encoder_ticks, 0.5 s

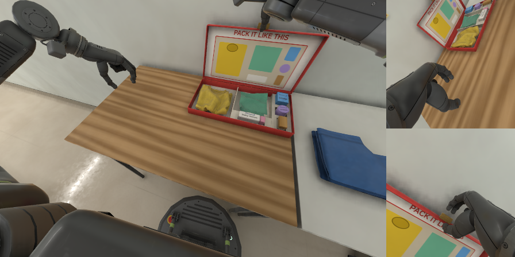R joints 117 19 -96 72 39 -62 74, 754 -81 285, 57 -6 -82, 81 -8 58, 33, tips 15 23 124, 24 71 125, 6 70 125, -10 40 66, -21 39 60. L joints 109 79 -84 97 110 -73 -27, 484 384 164, 0 0 -100, -71 71 0, 52, tips 15 -13 124, 23 -81 126, 6 -80 125, -10 -40 66, -21 -39 60. Torso joints 188. Base. Camera 146 21 458, 53 16 -83, 24 -97 -4
3376,2259,952,2865,2494,1344,2894,33,15,23,124,24,71,125,6,70,125,-10,40,66,-21,39,60,3288,2942,1097,3147,3300,1222,1746,52,15,-13,124,23,-81,126,6,-80,125,-10,-40,66,-21,-39,60,188,0,0,2048

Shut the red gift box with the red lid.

3363,2253,951,2844,2486,1361,2892,33,15,23,124,24,71,125,6,70,125,-10,40,66,-21,39,59,3288,2942,1097,3147,3300,1222,1746,52,15,-14,124,23,-80,126,6,-80,125,-10,-40,66,-21,-38,60,188,0,0,2048
